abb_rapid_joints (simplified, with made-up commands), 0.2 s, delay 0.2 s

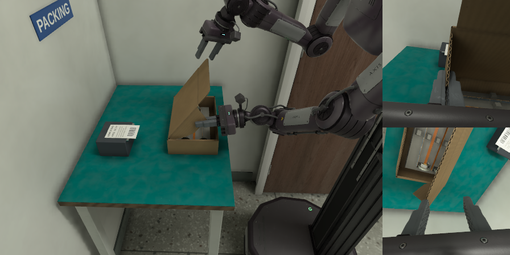R joints 7 12 -18 117 2 -97 74, 517 -174 309, 43 -9 -90, 75 58 30, 50. L joints 18 -4 -86 46 77 -23 43, 515 7 142, 98 16 -14, 16 -99 3, 2. Torso joints 930. Base. Camera 425 685 685, 13 -76 -64, -99 -16 -1
T_ROB_R: MoveAbsJ [7.2,12.3,-18.2,116.6,1.6,-96.8,73.6], v10, fine, tool0;
T_ROB_R: g_MoveTo 50.2;
T_ROB_L: MoveAbsJ [17.9,-3.5,-86.4,46.2,77.5,-23.2,42.9], v10, fine, tool0;
T_ROB_L: g_MoveTo 2.3;
Set_torso [930.0];
Set_base [0.0,0.0,0.0];

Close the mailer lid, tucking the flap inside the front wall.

T_ROB_R: MoveAbsJ [17.6,7.2,-20.2,105.0,7.9,-102.5,84.1], v300, fine, tool0;
T_ROB_L: MoveAbsJ [17.9,-3.5,-86.4,46.1,77.5,-23.1,43.2], v10, fine, tool0;
T_ROB_L: g_MoveTo 0.6;
